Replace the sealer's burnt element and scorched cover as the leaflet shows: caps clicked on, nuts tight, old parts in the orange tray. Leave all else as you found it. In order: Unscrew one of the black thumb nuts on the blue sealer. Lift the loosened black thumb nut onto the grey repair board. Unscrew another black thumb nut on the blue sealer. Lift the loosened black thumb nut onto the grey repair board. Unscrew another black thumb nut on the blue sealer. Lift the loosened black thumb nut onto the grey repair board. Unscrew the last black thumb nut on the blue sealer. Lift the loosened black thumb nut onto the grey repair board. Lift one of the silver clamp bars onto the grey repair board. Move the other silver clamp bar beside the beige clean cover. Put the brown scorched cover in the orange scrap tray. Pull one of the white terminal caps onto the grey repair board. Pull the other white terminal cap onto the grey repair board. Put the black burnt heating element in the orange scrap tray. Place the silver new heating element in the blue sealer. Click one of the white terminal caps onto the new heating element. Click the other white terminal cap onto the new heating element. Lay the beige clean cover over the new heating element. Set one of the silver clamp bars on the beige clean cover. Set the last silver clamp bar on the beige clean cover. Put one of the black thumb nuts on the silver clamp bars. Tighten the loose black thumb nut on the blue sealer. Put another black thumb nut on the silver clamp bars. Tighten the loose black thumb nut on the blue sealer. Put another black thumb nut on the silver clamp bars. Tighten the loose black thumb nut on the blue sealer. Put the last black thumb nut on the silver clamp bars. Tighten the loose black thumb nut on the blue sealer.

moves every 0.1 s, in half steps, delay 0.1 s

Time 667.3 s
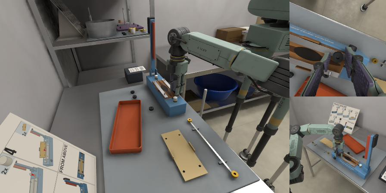C533 R531593407500600500545500411034e592550343

R500500500500520500500
R500500500500462500500
R500500500500414500500
R500500500500392500500e522448510
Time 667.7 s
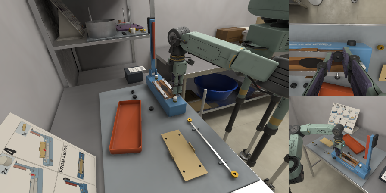C533 R531593407500600500537500407023e592549343

R500500500499390498500e518452511
R500500500499392498500e506482505
R500500500499392498500e501490504
R502500499499390498500e501496502
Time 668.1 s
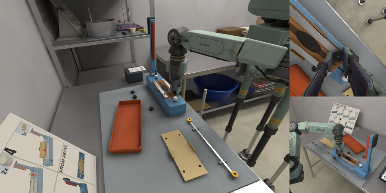C533 R531593407500600500592500462022e595541344

R502500499500390500500e498506499
R500500500500390500500e498502501
R500500500499392498500e496506499
R501500502500390500500e501496502
